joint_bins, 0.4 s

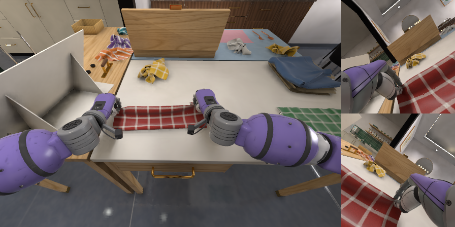R joints 81 48 -79 122 -10 -68 84, 558 -109 857, 53 4 -85, 85 7 53, 0, tips 16 44 122, 22 57 125, 4 54 124, -12 52 122. L joints 58 60 -55 127 -11 -62 80, 537 211 857, 53 2 -85, -85 -3 -53, 0, tips 15 -43 122, 21 -56 125, 4 -55 124, -12 -52 122. Torso joints 375. Base. Head 0 50. Camera 180 0 1250, 64 0 -77, 0 -100 0

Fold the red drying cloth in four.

130 129 127 131 129 126 128 0 128 128 128 128 128 128 128 128 128 128 128 128 129 130 129 131 133 125 126 0 128 128 128 128 128 128 128 128 128 128 128 128 128 128 128 128 128 128
